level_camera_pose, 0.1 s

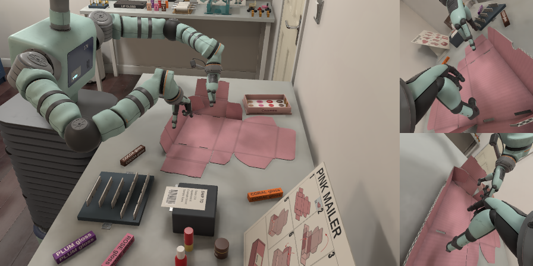R -50 627 995, 5 100 -8, 59 4 81, 59, tips 14 -9 104, 13 87 104, 5 37 62. L 48 636 1132, -1 100 0, -7 0 100, 29, tips 13 -11 91, 13 -67 91, 5 -37 62. Base. Camera 726, 1 56 83, 100 -1 0
R487657499505600492559504581059t500500500i500500500m500500500 L512659533499600500493500600029t500500500i500500500m500500500 B500500500

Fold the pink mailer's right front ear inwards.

R476656494507599485557508581060t499499500i500502500m500500501 L512669530500600500490500600029
